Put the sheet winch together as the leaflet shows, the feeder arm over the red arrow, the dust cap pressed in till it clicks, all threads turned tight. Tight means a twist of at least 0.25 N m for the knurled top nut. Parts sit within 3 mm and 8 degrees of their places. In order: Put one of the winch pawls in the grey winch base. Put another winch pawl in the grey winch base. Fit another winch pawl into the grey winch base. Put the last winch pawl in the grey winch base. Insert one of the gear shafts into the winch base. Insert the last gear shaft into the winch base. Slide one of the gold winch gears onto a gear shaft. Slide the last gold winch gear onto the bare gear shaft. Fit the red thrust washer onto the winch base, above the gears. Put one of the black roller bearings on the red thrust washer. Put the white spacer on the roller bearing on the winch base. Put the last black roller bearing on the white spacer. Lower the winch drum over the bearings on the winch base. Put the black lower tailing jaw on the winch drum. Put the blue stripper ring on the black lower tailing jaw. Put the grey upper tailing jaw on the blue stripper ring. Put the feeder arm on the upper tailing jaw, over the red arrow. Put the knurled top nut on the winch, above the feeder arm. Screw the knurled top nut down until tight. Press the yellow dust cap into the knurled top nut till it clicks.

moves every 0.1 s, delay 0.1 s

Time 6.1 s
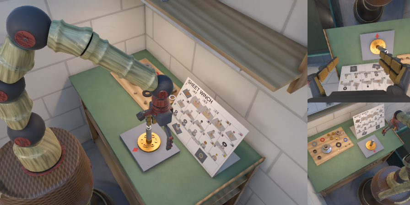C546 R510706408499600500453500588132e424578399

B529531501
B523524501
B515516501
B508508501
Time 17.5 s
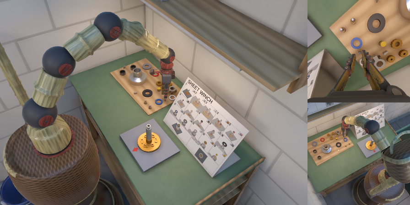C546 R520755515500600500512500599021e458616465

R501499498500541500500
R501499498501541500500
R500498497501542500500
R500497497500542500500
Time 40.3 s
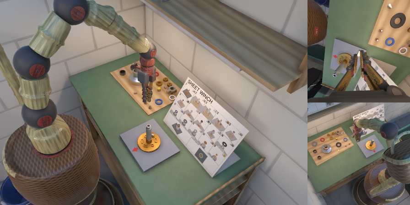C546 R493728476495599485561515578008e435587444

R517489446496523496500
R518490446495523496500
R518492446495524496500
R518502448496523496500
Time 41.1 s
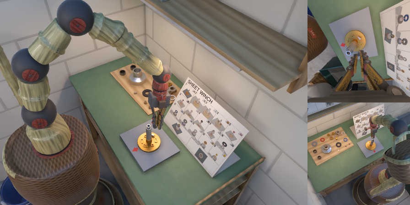C546 R506734437493598479595513527008e442588428

R500551498
R499540500
R500527500
R500513500
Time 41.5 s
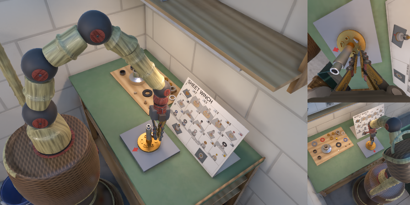C546 R507754436493597478596512526008e455600432

hold
hold
R499499500
R499499500
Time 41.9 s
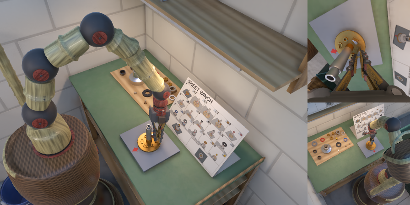C546 R507755436494597478596512526008e455601432

hold
R499499500
R499499501
hold
hold
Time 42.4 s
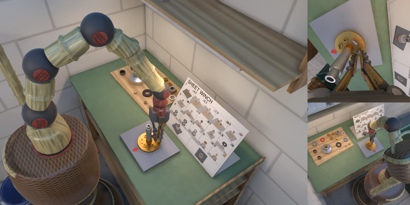C546 R507756436494597478596512526008e455601433

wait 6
R499500499
R498502499500501500500
R497503498
R498504499
R499503500
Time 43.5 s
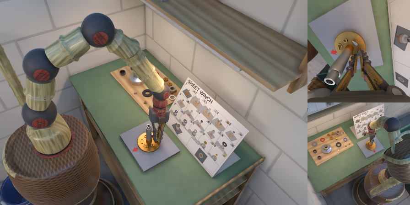C546 R506757436494597478596512525008e456601433

R499501501
R499500501
R499499502
R499500501503500500500
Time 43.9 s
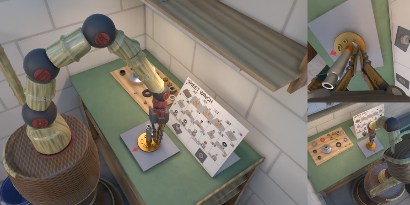C546 R506758437494597478596512525008e457602433

R499501499509500499500
R499501496513500499500
R499501496515500499500
R500501497512500499500
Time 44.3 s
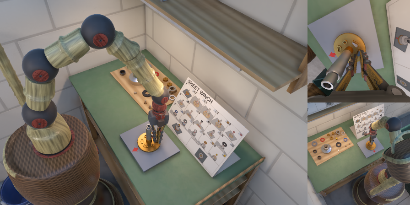C546 R506759436494599489596509526008e456601429

R500501497506500499500
R499500499502500499500
hold
hold
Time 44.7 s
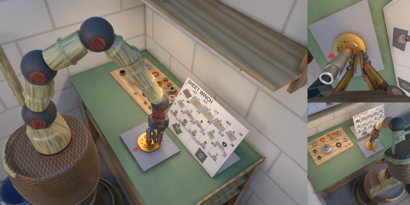C546 R506760436496600500596504527008e456600425

R499500500499499500510
R499500499500500500506
R499500499500500500500
hold
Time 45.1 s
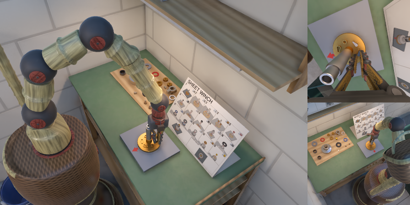C546 R506760436496600499596504527008e456600425

hold
hold
hold
hold
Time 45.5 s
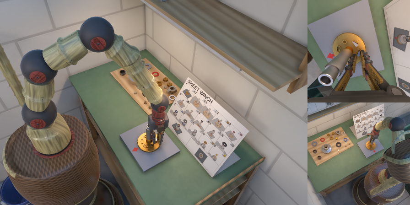C546 R506760435496600499596504528014e457600425

R499498500
R499497500
R499488500
R499476500
R499461500
R498451500
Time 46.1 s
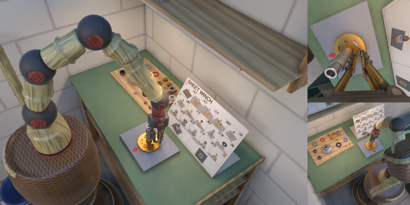C546 R506754436496600499596504528014e451595424

R500445505500499500500
R501447512500498500503
R504458527500496500500
R506472541500495501500
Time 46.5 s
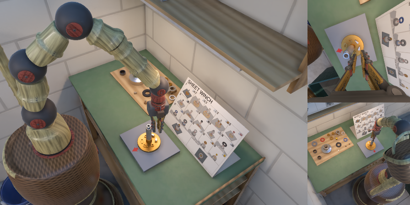C546 R506732439497600499596503529014e439585423

R507487551500493501500
R507497554501492500500
R506503555501492500500
R506504554501492500500
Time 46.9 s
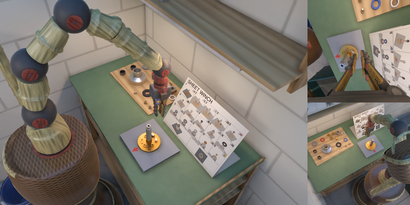C546 R509728457497600499593503538015e440586430

R506504554502492499500
R507504554502492499500
R507504554502493499500
R507504554501493499500
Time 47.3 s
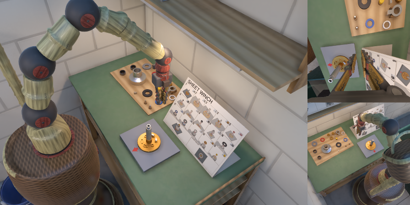C546 R513730483498600499587503549017e446593445

R507504554501492499500
R507503554502492499500
R507504553502492499500
R507504552502492499500
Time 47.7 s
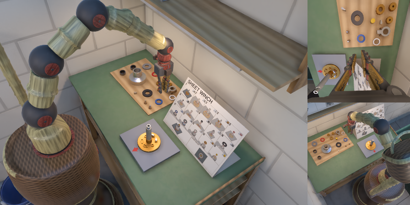C546 R516733507499600499581502559017e449601457

R507504553501492499500
R507505553501492499500
R507510552502493499500
R507518547502493499500
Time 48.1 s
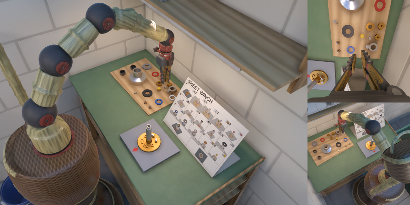C546 R519735527499600499574501567017e452609467

R505530536501495499500
R503540524501496499500
R501539511
R501530503
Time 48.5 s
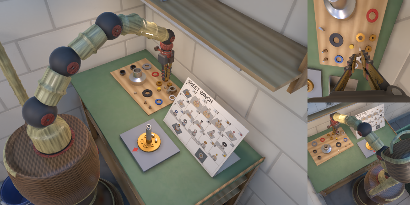C546 R521747543500600499569501572017e457624478

R500515499
R499505497
hold
hold
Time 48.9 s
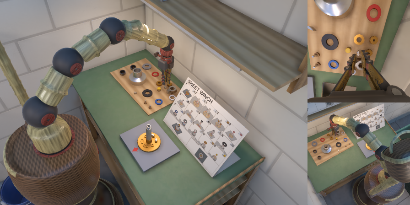C546 R521756545500600500568500573017e458629480

hold
hold
hold
R500497498
hold
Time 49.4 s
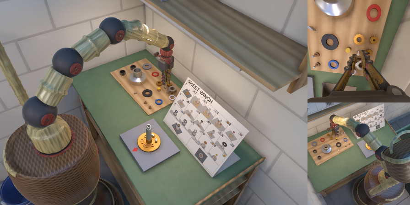C546 R521756544500600500568500573017e458629480

hold
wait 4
R498498499500501501500
R497498499500502501504
hold
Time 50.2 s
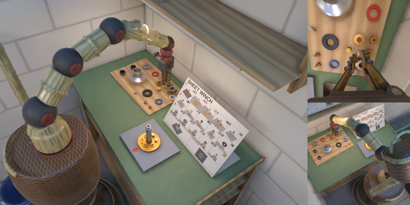C546 R521756544500600500569500572017e458629480

hold
hold
hold
hold
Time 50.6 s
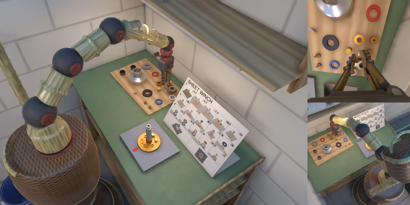C546 R521756544500600500570500572021e458629480

R499509498
R499518498
R499522498
R500516500
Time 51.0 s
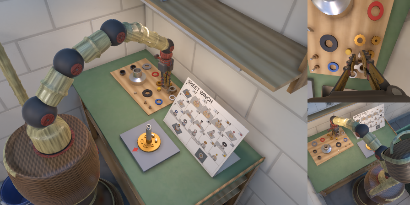C546 R521761544499600500570501572021e459632481

R500508499
hold
hold
R499498498500500500479
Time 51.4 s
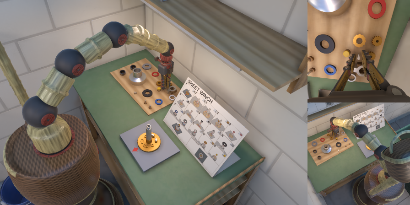C546 R521765544500600500570500572021e460635482

hold
hold
R499498499
hold
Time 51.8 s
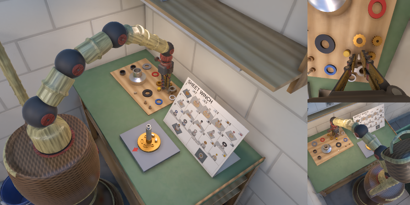C546 R521765544499600500570501572015e460635482

hold
hold
hold
hold
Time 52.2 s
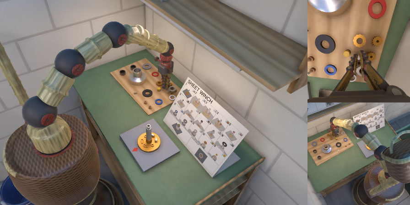C546 R521765544499600500570501572008e460635482

hold
hold
hold
R499488499
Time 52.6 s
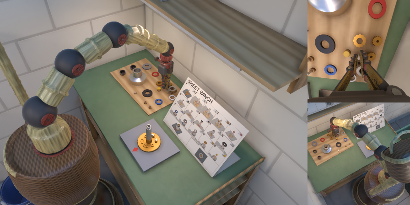C546 R521765544499600500570501572008e460635482

R499478498501502500500
R497475492501513500500
R494482485500525500500
R492490481499533500500
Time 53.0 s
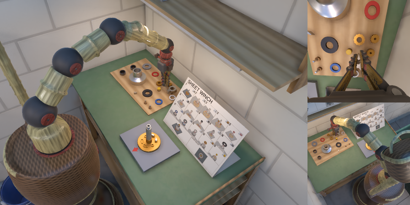C546 R519757542500600501582500558008e458628479

R492495481500536501500
R492499481500538501500
R492503481500536500500
R494511486500527500500
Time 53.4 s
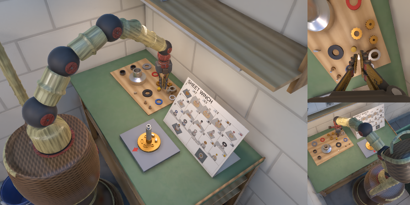C546 R516757535499600500599501514008e457624476

R496518491500516500500
R498519496499507500500
R499512498
R499504499
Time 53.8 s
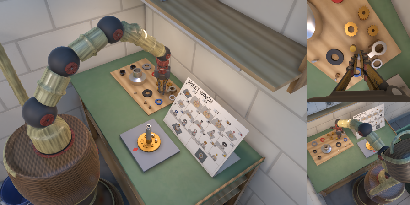C546 R515764532500600500600500493008e457625476

hold
hold
R499499499501500500513
hold
